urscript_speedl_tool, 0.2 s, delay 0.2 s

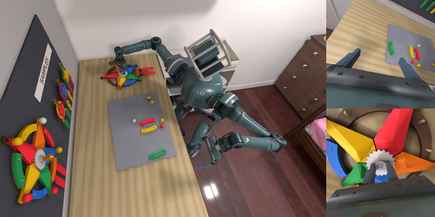R -294 1042 1138, 1 100 0, -76 0 65, 29. L 218 864 343, -76 64 -10, -24 -13 96, 110. Base. Camera 1077, 4 81 59, 100 -5 0

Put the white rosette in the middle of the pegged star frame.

speedl(in_tool([-0.001, 0.000, -0.020, 0.00, 0.00, 0.00]), a=5) # right
rq_move(153) # right
speedl(in_tool([0.000, 0.000, 0.000, 0.00, 0.00, 0.00]), a=5) # left
rq_move(0) # left
set_base([0.000, 0.000, 0.00])
